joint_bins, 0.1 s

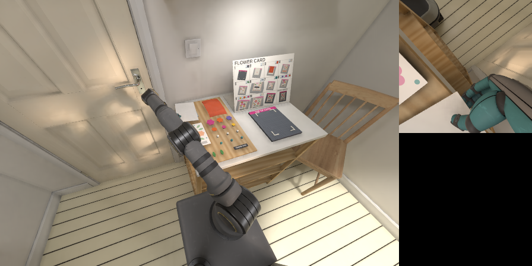R joints -27 60 -17 42 -11 78 -73, 599 78 31, 13 -87 -47, 8 49 -87, 17, tips 13 24 104, 18 54 105, 4 55 105. Torso joints 431. Base. Head -18 50. Camera 13 136 579, 61 -20 -77, -31 -95 0

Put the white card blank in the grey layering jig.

128 128 128 128 128 128 128 28 128 128 128 128 128 128 128 128 128 128 128 128 128 128 128
